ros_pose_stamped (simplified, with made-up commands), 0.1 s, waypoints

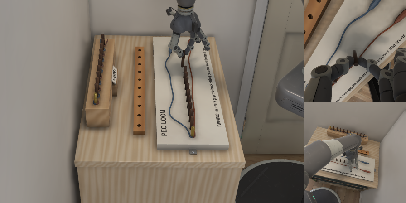R 550 186 921, 0 -4 -100, -23 -97 4, 6, tips 0 -14 175, 30 103 173, 0 15 177, -30 100 175. Base. Camera -327 1425 1862, 50 -60 -62, -76 -65 2
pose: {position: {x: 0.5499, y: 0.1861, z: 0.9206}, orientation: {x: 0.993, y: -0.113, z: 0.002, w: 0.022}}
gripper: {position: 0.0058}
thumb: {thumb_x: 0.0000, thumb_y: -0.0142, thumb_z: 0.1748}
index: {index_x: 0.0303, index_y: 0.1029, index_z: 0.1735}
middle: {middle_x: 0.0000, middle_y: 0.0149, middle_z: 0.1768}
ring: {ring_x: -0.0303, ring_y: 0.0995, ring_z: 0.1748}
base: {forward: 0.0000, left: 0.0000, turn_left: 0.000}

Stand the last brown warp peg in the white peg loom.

pose: {position: {x: 0.5388, y: 0.1865, z: 0.9091}, orientation: {x: 0.993, y: -0.115, z: -0.002, w: 0.027}}
gripper: {position: 0.0000}
thumb: {thumb_x: 0.0000, thumb_y: -0.0019, thumb_z: 0.1694}
index: {index_x: 0.0303, index_y: 0.1088, index_z: 0.1697}
middle: {middle_x: 0.0000, middle_y: -0.0060, middle_z: 0.1679}
ring: {ring_x: -0.0303, ring_y: 0.0993, ring_z: 0.1749}
base: {forward: 0.0000, left: 0.0000, turn_left: 0.001}
